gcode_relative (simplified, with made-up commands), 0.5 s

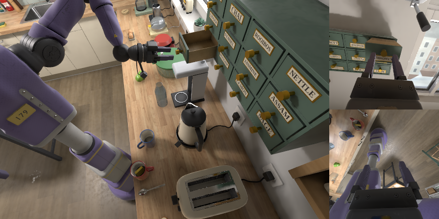R 264 -162 573, 0 0 -100, 0 -100 0, 68. L 309 447 479, 69 68 -26, -70 71 0, 38. Camera 609 22 886, -36 41 -84, 84 54 -10

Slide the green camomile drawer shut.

T1 G91 G1 X0.0 Y-0.3 Z0.0
T2 G91 G1 X20.9 Y20.1 Z-0.2
